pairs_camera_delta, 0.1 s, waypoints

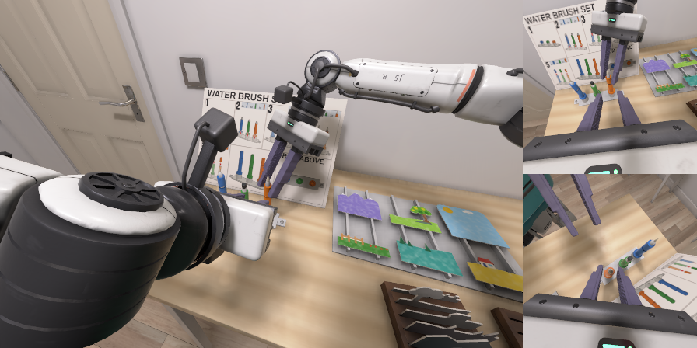R 17 31 451, -39 85 37, -53 -53 67, 33. L -18 54 346, 25 6 97, 94 22 -25, 36. Base. Head -12 38. Camera 1269, 0 -79 -62

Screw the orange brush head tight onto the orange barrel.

R: position x=-2 y=-1 z=+1 rotation rx=+9.2 ry=-32.5 rz=-33.8 | L: position x=+35 y=+30 z=+79 rotation rx=+5.7 ry=-14.0 rz=-13.3 | base forward=+0 left=+0 turn_left=-0.1 | head pan=+0.4 tilt=+0.0
